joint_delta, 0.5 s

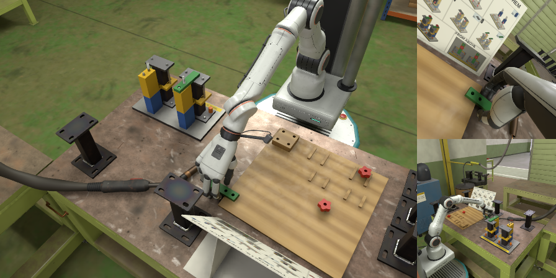R joints 3 26 88 -11 34 -5, 774 -25 24, 0 0 -100, 100 -9 0, 41, tips 21 35 177, 33 97 178, 9 98 178, -14 57 92, -30 54 82. Torso joints 172. Base. Camera 1283 312 981, -53 -39 -76, -54 84 -5

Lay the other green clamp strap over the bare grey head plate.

R497501502483498526501t500500500i500500501m500500500r500500501l500501502 B500500500
